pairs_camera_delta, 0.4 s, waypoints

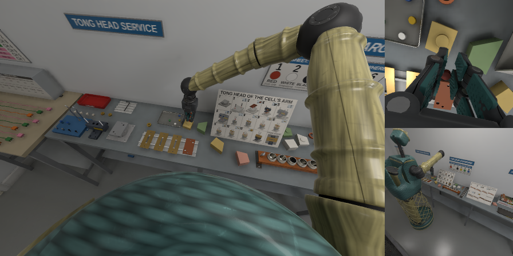R -12 -67 872, 1 58 81, 96 22 -17, 15. Base. Camera 1636, 0 -59 -81

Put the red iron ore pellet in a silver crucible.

position x=+134 y=+46 z=-47 rotation rx=-0.5 ry=+0.2 rz=-0.1 grip=-3 | base forward=+0 left=+0 turn_left=+0.0
